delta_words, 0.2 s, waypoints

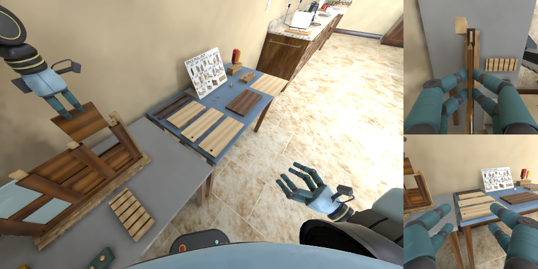R 301 445 192, -58 9 81, 82 7 57, 60, tips 19 -38 131, 19 38 131, -19 38 131, -19 -38 131. L -408 281 330, -2 100 1, 76 2 -65, 0, tips 18 7 130, 19 -9 130, -19 -9 131, -19 7 131. Base. Camera 1464, 0 77 64, 100 0 0

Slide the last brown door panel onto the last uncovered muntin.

R right 1 away 1 tipaway 0 open 1t500499501i500500500m500501500r500499500 L down 8 near 1 tipaway 0t500478488i500537472m500538471r500463471 B500500500
